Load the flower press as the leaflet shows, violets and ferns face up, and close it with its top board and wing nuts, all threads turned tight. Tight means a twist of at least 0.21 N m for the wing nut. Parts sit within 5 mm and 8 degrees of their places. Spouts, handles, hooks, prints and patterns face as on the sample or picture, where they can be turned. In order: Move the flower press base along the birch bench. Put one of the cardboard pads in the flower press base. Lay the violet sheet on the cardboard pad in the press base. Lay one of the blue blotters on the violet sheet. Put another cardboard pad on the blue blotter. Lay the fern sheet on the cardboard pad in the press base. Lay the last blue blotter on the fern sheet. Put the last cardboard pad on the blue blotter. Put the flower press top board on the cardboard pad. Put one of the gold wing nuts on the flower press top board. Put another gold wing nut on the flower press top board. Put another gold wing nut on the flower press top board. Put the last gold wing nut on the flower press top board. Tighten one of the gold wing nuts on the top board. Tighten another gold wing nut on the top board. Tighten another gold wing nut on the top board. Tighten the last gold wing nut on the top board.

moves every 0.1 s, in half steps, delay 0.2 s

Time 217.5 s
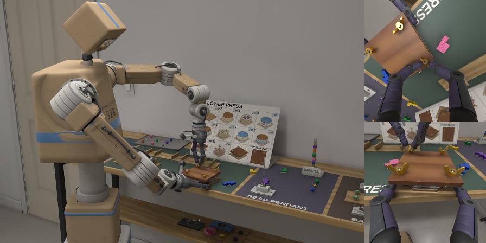C514 R513666637553538576582500443118t500433646i500567647e466611537 L517653663500600500440500580014t500516646i500485646e484560698

hold
hold
L497496497501550498500
L497496497501600498500
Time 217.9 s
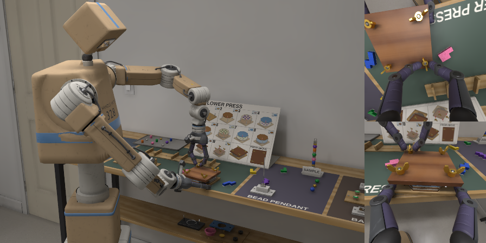C514 R513666637553538576582500443118t500432646i500567647e466611536 L517653663499600500423499564014t500516646i500485646e484561698

L497496497500624500500
L498496499500622500500e507476488
L498498499500622500500
L498496499500622500500
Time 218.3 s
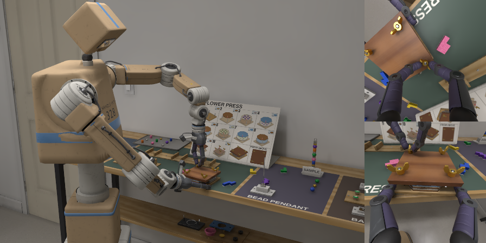C514 R513666637553538576582500443118t500432646i500567647e466611536 L517653663500600500481500598014t500516646i500485646e485557697

L499496497500620500500
L498498499500622500500e505476487
L496496499500622500500
L497496497500622500500e503488493
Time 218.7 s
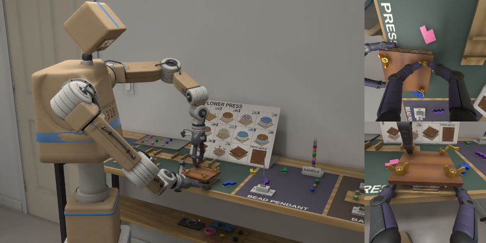C514 R513666637553538576582500443118t500433646i500567647e466611536 L517653663500600500564500577015t500516646i500484646e485553695

L499498497500622500500t500501500i500501501e502502494
L498498499498622499500
L496496499498624499500i500502500e500502500
L496496499501624498500t500499500e500508500
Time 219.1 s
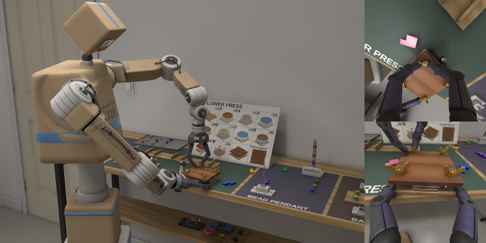C514 R513666637553538576582500443118t500433646i500567647e466611536 L517653663500600500600500501016t500516646i500484647e486550694

L498498499501624498500
L498498499500622500500e502500494
L499496497500622500500t500499499e501508496
L498498499500604500500i500502499
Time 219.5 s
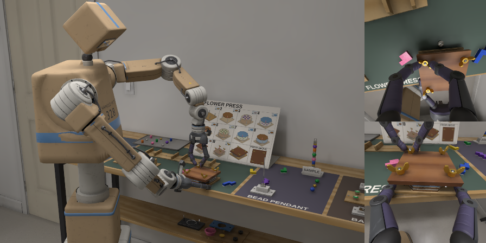C514 R513666637553538576582500443118t500432646i500567647e466611537 L517653663500600500553500415015t500516646i500484647e486550694

L498496499500524500500
L496492499500436500500
L496488499501388498500t500499500
L496484499500378500500
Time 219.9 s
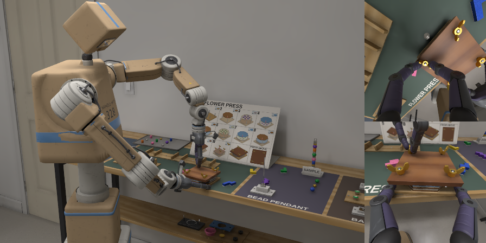C514 R513666637553538576582500443118t500433646i500567647e466611537 L517653663500600500526500403014t500516646i500485647e485552695

L498482499500380500500i500499500
L498484499500378500500e499508504
L497488497500378500500
L497490497500376500500
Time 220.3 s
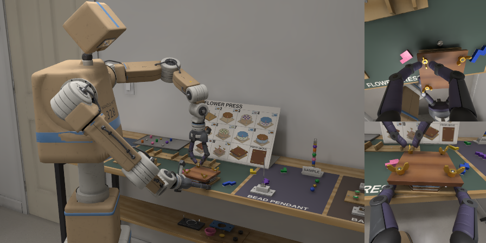C514 R513666637553538576582500443118t500432646i500567647e466611537 L517650663500600500595500468013t500515646i500485646e485555698

L496494499502378501500e501512496
L498496499501376503500e503508493
L498496499500376500500e504500495
L496496499500376500500e501498496
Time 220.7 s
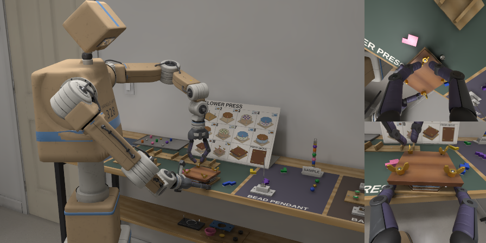C514 R513666637553538576582500443118t500432646i500567647e466611536 L517649663500600500585500553014t500515646i500485646e484557698

L496498499500376500500e502496494
L496500499500378500500
L498506499500378500500e502506494
L496514499500376500500
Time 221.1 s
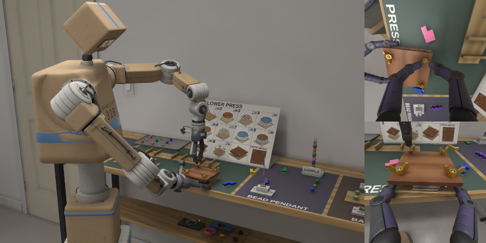C514 R513666637553538576582500443118t500432646i500567647e467611536 L517649663500600500523500597014t500515646i500485646e484557698

L499514497500378500500e503518493
L498514499500394500500e500514496
L496506499500476500500e503498493
L496500499500566500500
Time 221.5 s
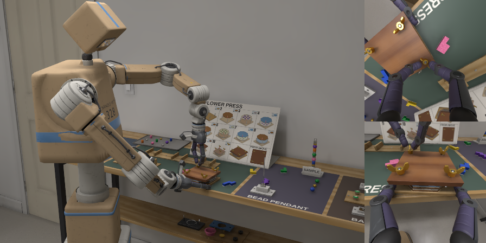C514 R513666637553538576582500443118t500432646i500567647e466611537 L517653663500600500433500574014t500515646i500485646e485559698

L498496499500612500500
L499496497500622500500
L497496497500622500500
L497496497498622499500
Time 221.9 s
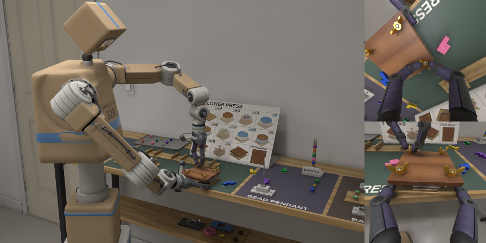C514 R513666637553538576582500443118t500432646i500567647e466611536 L517653663500600500480500598014t500516646i500485646e485556696

L498498499498624499500
L498498499501622498500
L497498497501622498500
L497496497500622500500i500501500
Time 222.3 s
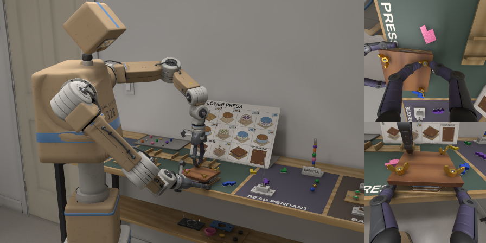C514 R513666637553538576582500443118t500432646i500567647e466611536 L517654663500600500572500570015t500516646i500484647e485552695

L496498499500622500500e501500496
L498498499500622500500t500499500e501508503
L498498499500622500500
L496498499501622498500e501500496
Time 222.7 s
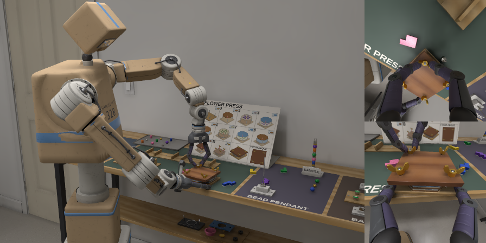C514 R513666637553538576582500443118t500432646i500567647e466611536 L517654663500600500600500500015t500516646i500484647e486551694

L496496499501624498500e501504498
L498498499500624500500i500502500e501506496
L498498499500624500500e501504496
L498496499500606500500e501508503
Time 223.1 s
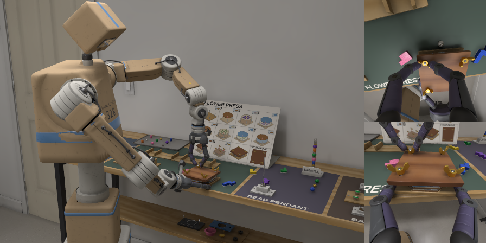C514 R513666637553538576582500443118t500432646i500567647e466611537 L517654663500600500554500416016t500516646i500484647e486551694

L498496499500524500500
L498494499500436500500i500503499
L496488499500388500500
L496484499500382500500i500501500
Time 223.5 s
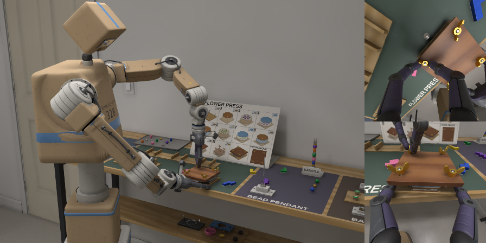C514 R513666637553538576582500443118t500432646i500567647e466611537 L517653663500600500526500403015t500516646i500484647e485553696

L496488499500412500500i500499500
L499490497500440500500
L496492499502456501500
L496492499502460501500
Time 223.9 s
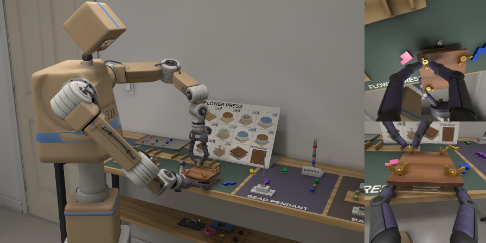C514 R513666637553538576582500443118t500432646i500567647e466611536 L517651663500600499586500448013t500516646i500485647e485556698

L498492499500460500500
L499492497500456500500
L496492499500428500500e503504499
L497492497500396500500e501498496
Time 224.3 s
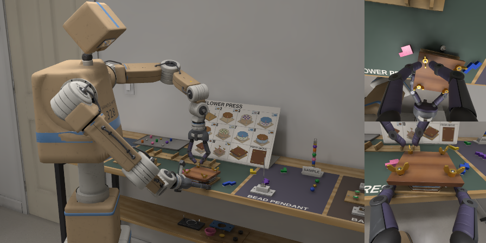C514 R513666637553538576582500443118t500432646i500567647e466611537 L517650663500600500596500472014t500515646i500485647e484557698

L498494499500382500500e503504497
L498496499500380500500e504500495
L496498499502376501500
L497496497502376501500e504500491
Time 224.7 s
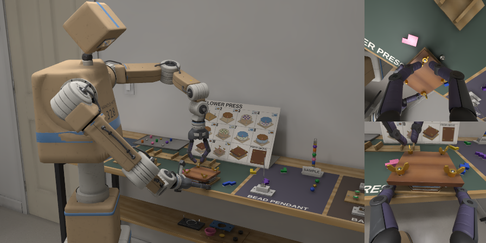C514 R513666637553538576582500443118t500432646i500567647e466611537 L517650663500600500590500544014t500515646i500485647e484557699

L496498499500378500500e504498495
L498498499500378500500e500496496
L498506499500378500500
L496514499500378500500e502514494
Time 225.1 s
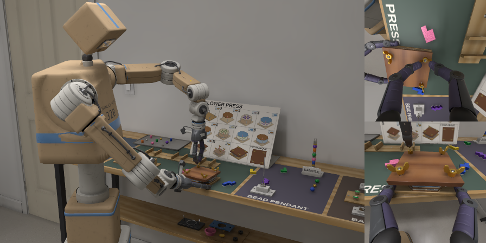C514 R513666637553538576582500443118t500432646i500567647e466611536 L517650663500600500522500597014t500515646i500485647e484556698

L496516499500376500500e499518497
L498512499500386500500e502516494
L498508499500426500500
hold
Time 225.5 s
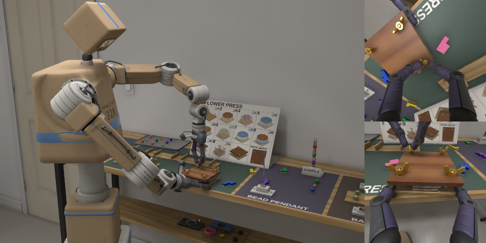C514 R513666637553538576582500443118t500432646i500567647e466611537 L517653663500600500439500579014t500515646i500485647e484560698

hold
L496496499
L496496499500508500500
L496496499500548500500
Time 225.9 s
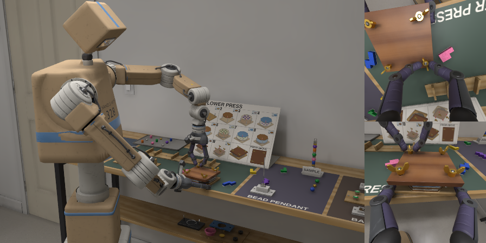C514 R513666637553538576582500443118t500432646i500567647e466611537 L517654663500600500423500564014t500515646i500485647e484560698

L496496499500594500500
L499496497501616498500
L498496499501622498500e504478489
L496498499500622500500
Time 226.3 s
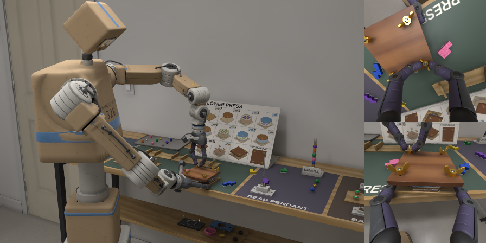C514 R513666637553538576582500443118t500432646i500567647e466611537 L517654663500600500459500591014t500515646i500485647e485558697

L499498497500624500500e505476482
L499496497500622500500
L499496497500616500500
L496498499500592500500
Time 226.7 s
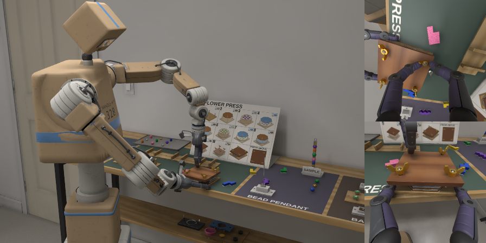C514 R513666637553538576582500443118t500433646i500567647e466611537 L517654663500600500544500590015t500516646i500484647e485553695

L496498499500562500500
R498496499500500500500 L498496499500500500500
hold
Li500502499
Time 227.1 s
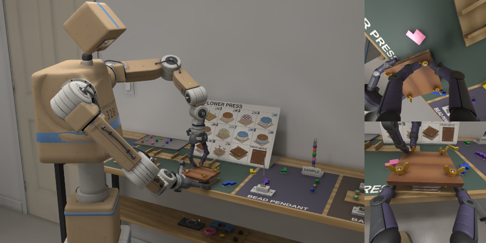C514 R513666637553538576582500442118t500433646i500567647e466611537 L517654663500600500585500552016t500516646i500484647e486551694

L496498499
hold
Li500501500
L496498499500514500500t500494498i500507498
L496500499500538500500t500490496i500514495
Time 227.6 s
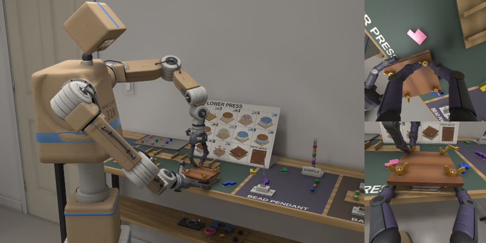C514 R513666637553538575582500442118t500432646i500567647e466611537 L517654663500600500579500561015t500516646i500484646e486552694

L496500499501554498500t500486494i500519492e501502496
L496500499501558498500t500487495i500517493
L496498499500558500500t500489496i500515494
L497498497500558500500t500490496i500513494e501504496
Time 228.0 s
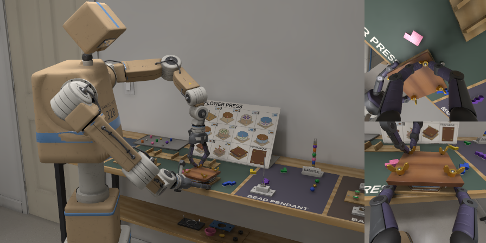C514 R513666637553538575582500442118t500433646i500567647e466611537 L517654663501600500593499537010t500514645i500487646e486551694

R499498497 L499498497500558500500t500491497i500512496
L497498497500558500500t500492497i500510496
L497498497500560500500e501506496
R499496497500500500500t500520503 L496498499500492500500e501504498
